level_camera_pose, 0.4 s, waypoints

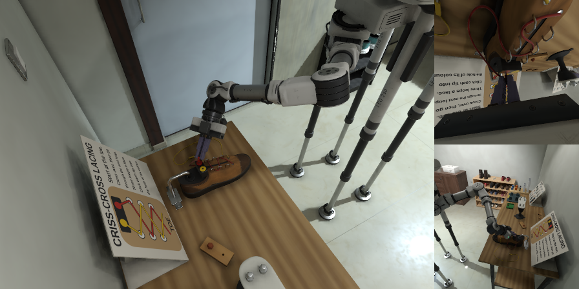R -102 795 593, -31 61 -73, 92 1 -39, 6. Camera 1734, -4 78 63, 100 6 0
R475699398469561427592501461006

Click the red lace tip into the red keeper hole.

R475703398469561428592500461000
